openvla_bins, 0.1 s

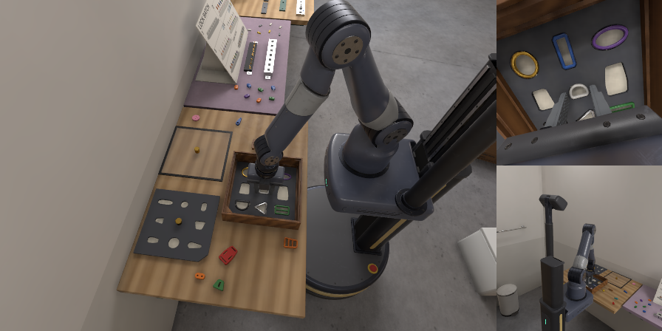R 53 83 967, -1 56 83, 99 11 -7, 39. Base. Camera 871, 1 -56 -83

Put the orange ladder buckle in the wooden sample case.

128 127 125 128 128 128 91 128 128 128
